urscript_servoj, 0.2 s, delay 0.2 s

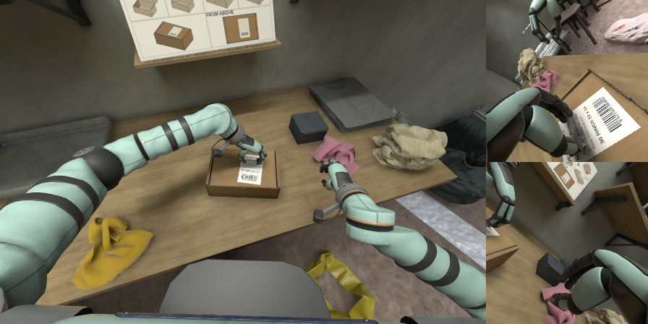R joints 4 51 -34 141 8 -82 89, 392 -222 959, 47 -1 -88, 88 -2 47, 17, tips 13 24 104, 18 54 105, 3 54 105. L joints 60 27 -60 77 103 -68 -21, 478 -17 904, 1 0 -100, -2 100 0, 34, tips 12 -16 104, 18 -62 105, 3 -62 105. Torso joints 314. Base. Head 1 51. Camera 98 1 1434, 58 1 -81, 2 -100 0
servoj([0.0655, 0.8916, -0.5991, 2.4571, 0.1311, -1.4308, 1.5468]) # right
rq_move(200) # right
set_thumb([0.013, 0.024, 0.104]) # right
set_index([0.018, 0.054, 0.105]) # right
set_middle([0.003, 0.054, 0.105]) # right
servoj([1.0513, 0.4701, -1.0391, 1.3518, 1.7907, -1.1906, -0.3615]) # left
rq_move(148) # left
set_thumb([0.012, -0.016, 0.104]) # left
set_index([0.018, -0.062, 0.105]) # left
set_middle([0.003, -0.062, 0.105]) # left
set_torso([0.314])
set_base([0.000, 0.000, 0.0000])
set_head([0.0231, 0.8922])

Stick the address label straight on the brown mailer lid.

servoj([0.0669, 0.8897, -0.6004, 2.4553, 0.1310, -1.4324, 1.5462]) # right
rq_move(199) # right
set_thumb([0.012, 0.024, 0.105]) # right
set_index([0.018, 0.053, 0.105]) # right
servoj([1.0179, 0.4805, -1.0510, 1.3897, 1.7600, -1.1691, -0.3514]) # left
rq_move(147) # left
set_index([0.018, -0.063, 0.105]) # left
set_middle([0.003, -0.063, 0.105]) # left
set_base([0.000, 0.000, 0.0001])
